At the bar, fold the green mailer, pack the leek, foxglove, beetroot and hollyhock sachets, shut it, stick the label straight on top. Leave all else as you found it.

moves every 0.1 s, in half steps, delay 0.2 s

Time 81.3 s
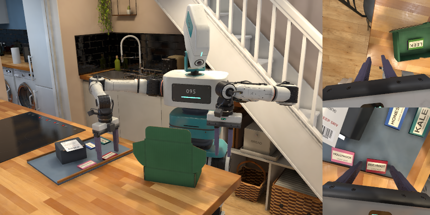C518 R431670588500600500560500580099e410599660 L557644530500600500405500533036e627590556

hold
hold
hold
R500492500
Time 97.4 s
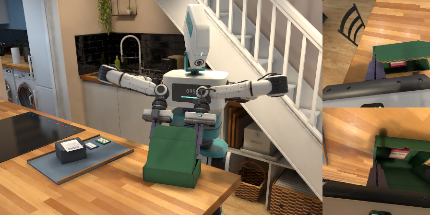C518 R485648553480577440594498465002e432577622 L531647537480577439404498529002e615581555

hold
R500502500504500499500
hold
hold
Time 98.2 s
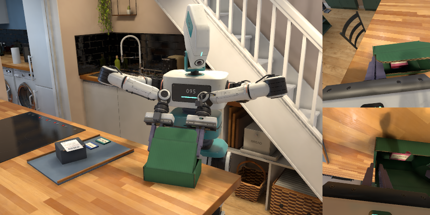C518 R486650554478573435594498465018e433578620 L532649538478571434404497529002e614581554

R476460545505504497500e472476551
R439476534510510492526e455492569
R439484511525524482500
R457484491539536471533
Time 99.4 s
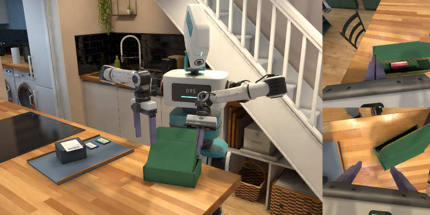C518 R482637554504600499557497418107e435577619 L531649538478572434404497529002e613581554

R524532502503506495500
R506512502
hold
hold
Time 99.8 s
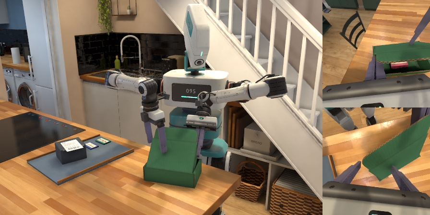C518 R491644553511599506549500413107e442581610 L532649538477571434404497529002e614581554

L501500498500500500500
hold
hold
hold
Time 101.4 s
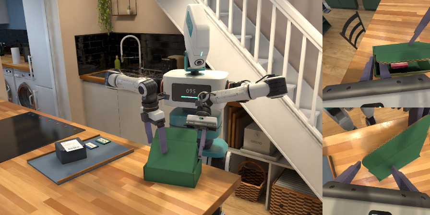C518 R491644553511599505549499413107e441581611 L532649538477572434405497530018e614581554

L570478500502500501509
L567494489527498499500e607512532
L541500494558498499516e591516532
L520498503575500505500e562524525
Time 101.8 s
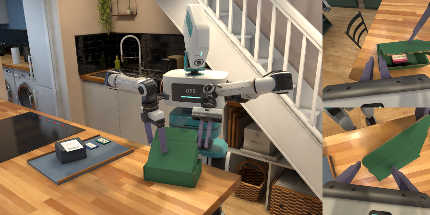C518 R491644553512599505549499413107e441581610 L541642543478573436405497530018e624579558

L511496507578502510509
L506494508576504516500
L503492511575504520505
L499490512572504525500
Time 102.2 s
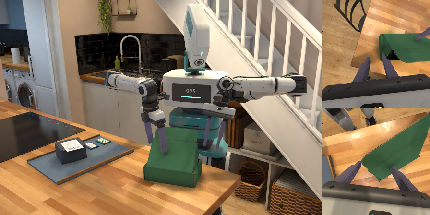C518 R492644553511599506549499413107e441581610 L547641543475595480405480524041e639584563

L493486511571502529500
L490484508567498534500
L488480507566496540500
L484478504563492544500
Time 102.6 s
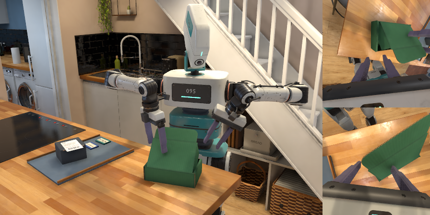C518 R492644553511599506549499413107e441581611 L547639545457584533412453507046e640593561

L481478501561486545500e504572501
L480478499558482546500e510592511
L481476495553478549500e513608522
L481480493544476545500e517604536
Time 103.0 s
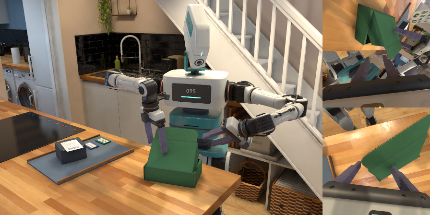C518 R492644553511599506549499413107e441582611 L544634546433542561433431473046e640607560

L483486493535476538500e512602542
L481486495533476533500e504604549
L467488508521484522500e492584537
L448488524508494508494e478558519
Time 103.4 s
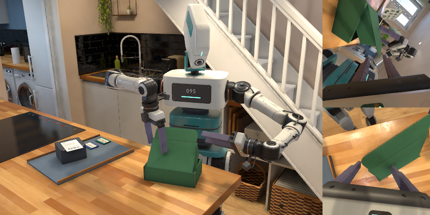C518 R492644553511599506549499413107e441581610 L540630544416495554465428440046e643630567

L444488531499500502500e473540507
L455494529498500501460e476532506
L474498520498500501460e486520505
hold
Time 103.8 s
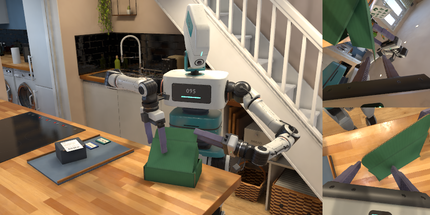C518 R491644553511599506549499413107e441581611 L530627548414482547477431431040e639645572

L498498499
R500502500 L498500499
R500504500 L501506504484500506500e490516506
R500506500 L503516513463500513500e478532513
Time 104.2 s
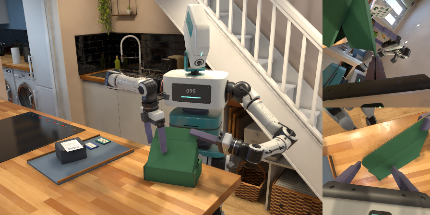C518 R491644553511599505549499413107e441581611 L527627551414483547476431432002e637647573

R500508500 L504528516438500523500e471538515
R500508500 L506538518415500531500
R500508500 L503544511402500536500
R501506502502500501510 L500546506395500538500
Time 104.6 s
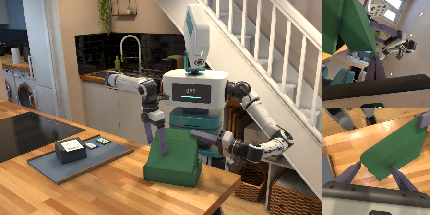C518 R491645553511599505549499413107e441582610 L528630553415489551484413453002e633652575

R504508507502510501500 L499546498395500538500
R507512512502522501507 L496542491397500537500
R517514515498542499500 L493534486404500535500e500510508
R528516512494562498494 L492526481418500530500e502508509
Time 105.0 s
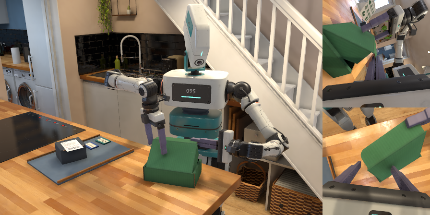C518 R492646553511599505546499411107e441582611 L529640555416507553509404527002e630656576

R532512504492564500500 L495516488447500519500
R528510495494554500478 L497506497479500509500
R517510492496534499500 L499500498
R509510490496512499500
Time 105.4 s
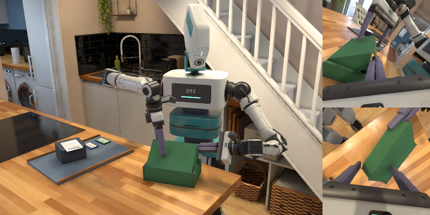C518 R497648555512599495507494400105e438579614 L527646552413520546525438574002e629657577

hold
hold
L501496504504500501513
L504492509506500500500
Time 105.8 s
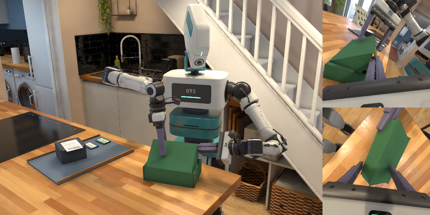C518 R499649553511599489493490401095e439578614 L527646552413520545525440576002e630658578

hold
R499504498500500500500 L505494503502502501500
L523492492
L543492476
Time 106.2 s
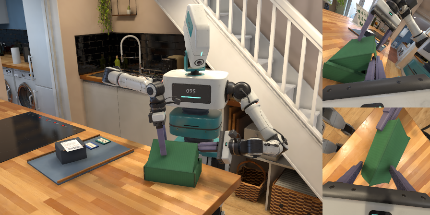C518 R499649553512599489493490401096e439578614 L528646553413519544524437574002e631658578

L558488468
R499506498499500502490 L563488465
R497514495487500503500 L541492478
R498524491477498502490
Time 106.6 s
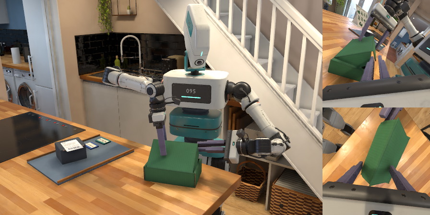C518 R499649553512599489493490401096e439578614 L536643549413519545525437574015e634655578

R498524493479498501490
R498524493489498501490
R497520495506498502500
R499522504522498502500
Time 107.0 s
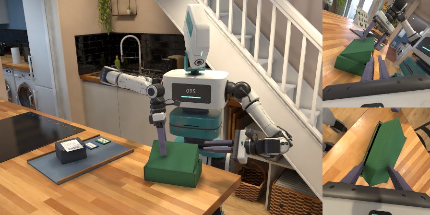C518 R499651552511596475493475403085e435578617 L542642546413519545525437574015e635653577

R500524508535500501500
R502524509542500499500 L499500498496502499519
R501522511540500498500 L495494495479516492500
R502524509535500499500 L492488492462532486536
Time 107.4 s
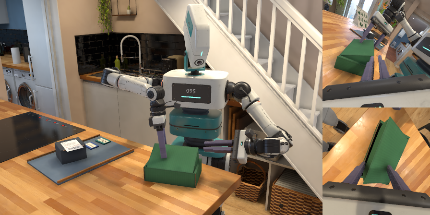C518 R499654552512598484493485401077e438580614 L542642546413519546525437574015e635654577

R502526509533500499500 L489486489454536479500
R502530509530498497500 L485490488450536477522e453426434
R500528506523498498500 L481492487450532477500e466410439
R500510506515498498500 L476492488449528474500e474402450
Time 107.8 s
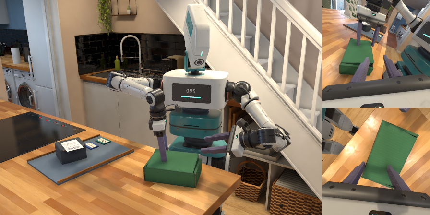C518 R499655553512599506492507401078e445583607 L540640545426539554535453581051e627645566

R500488506 L474494487447526472500e471402459
R507460512507498496497 L472496482447522472500e467410469
R538442543514492477500 L469494484447520472500e459412475
R570440580521484458493 L467492485448516470500e453414481
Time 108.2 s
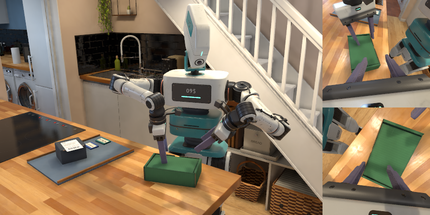C518 R499655553513598516493517402077e448585604 L535638542450572547548478585064e619624554

R579438593524480448500e477512508 L461494483447514467500e445410488
R577430593524482446496e467528514 L461496482450510468500e441418497
R572418587521484444500 L478496488470504482500
R565408583521486444496
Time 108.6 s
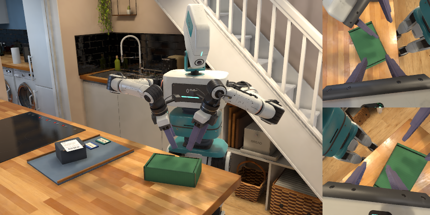C518 R512643568535588531510529405070e444585607 L527637539475595518557499582064e608604550

R560398578520488441500
R551392573518490441495 L500502500500500500500
R538384566518492439500 L498500501
R528386557517494442500
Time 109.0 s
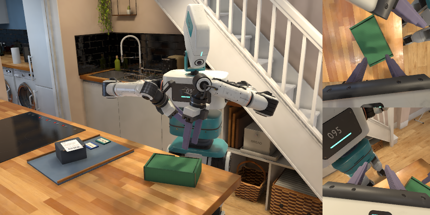C518 R527622587563561548534534412062e436594611 L525637537483598506559505581064e603599550

R516428533512496464500
R506476510
hold
hold
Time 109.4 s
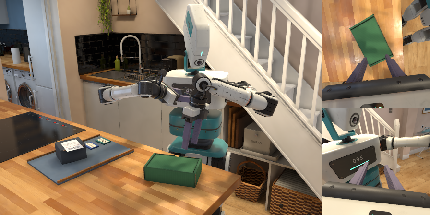C518 R533601598578528556550527417057e432601614 L524637537484599505559505580064e603599550

hold
hold
R502502501
hold
R502502501
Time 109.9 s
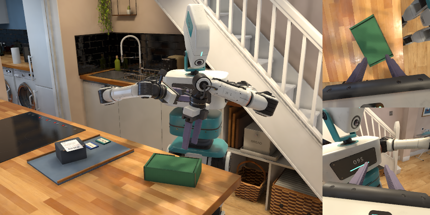C518 R533600598578527556550527418057e432602614 L524637537484599505559505580064e603599550

hold
hold
hold
R502442517505502472496
R501384533513502443491
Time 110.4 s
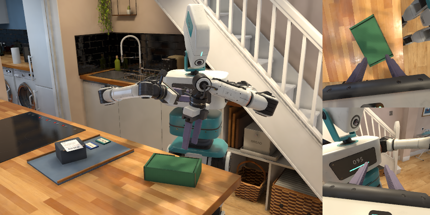C518 R534601599578527556550527418057e432602614 L524637537484599505559505580064e603599550

R491364535513504435500
R479364523515508434485
R463370513515510434500
R450376503515514434495
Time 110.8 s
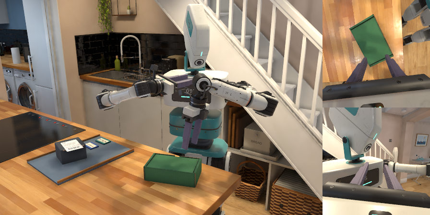C518 R533577605583491555556513418043e429609617 L524637537484599505559505580064e603599550

R438384494517518436500
R425392486519520437495
R413406477519522437500
R402420470520526439494
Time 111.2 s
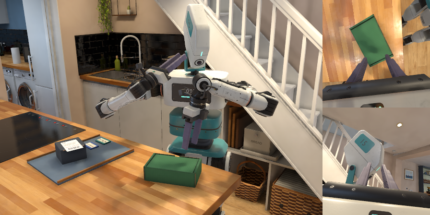C518 R521551605574447542548497412032e426622623 L524637537484599505559505580064e603599550

R392438463522528442500
R392454463523528446500
R430476475515518467500e542570507
R475492491506506487500e551554489
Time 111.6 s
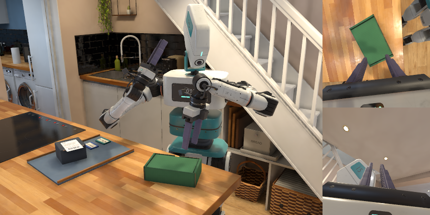C518 R499535598549415519527495404026e428638629 L524637537484599505559505580064e603599550

Re553544481
Re553538481
Re550534482
Re550528482
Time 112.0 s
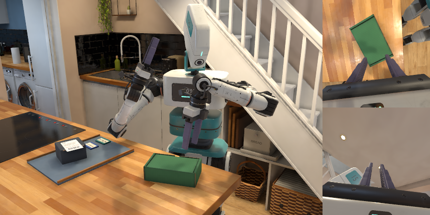C518 R493533596540409512522497402026e438651628 L525637537484599505559505580064e603598550

Re550526482
Re552522485
Re552520485
R481500493504506493500e552524493
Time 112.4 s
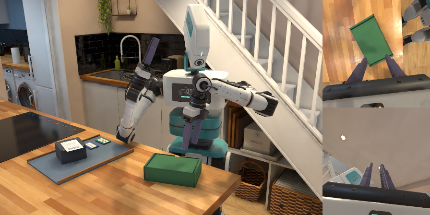C518 R493533596540409512522496402026e449657625 L525637537484599505559505580064e603599550

R430496473515518473500e551534509
R385500457526528457500e552540524
R520510493500494508500
hold
